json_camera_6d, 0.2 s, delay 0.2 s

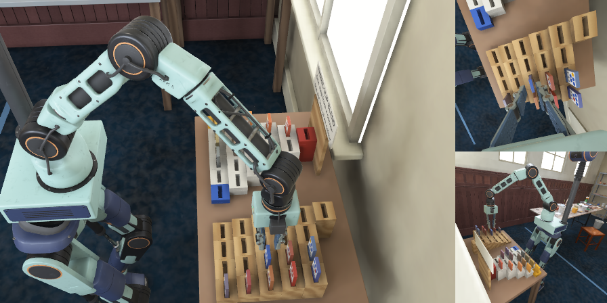R 101 217 1119, -1 62 78, 100 -5 5, 26. Base. Camera 1153, 0 -63 -78
{"arm": {"position": [0.101, 0.217, 1.119], "rotation": [-0.070, -0.781, 0.620, 0.998, -0.050, 0.050], "gripper": 0.026}, "base": [0.000, 0.000, 0.000]}

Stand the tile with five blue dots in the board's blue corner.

{"arm": {"position": [0.103, 0.229, 1.128], "rotation": [-0.070, -0.777, 0.625, 0.998, -0.053, 0.046], "gripper": 0.026}, "base": [0.000, 0.000, 0.000]}
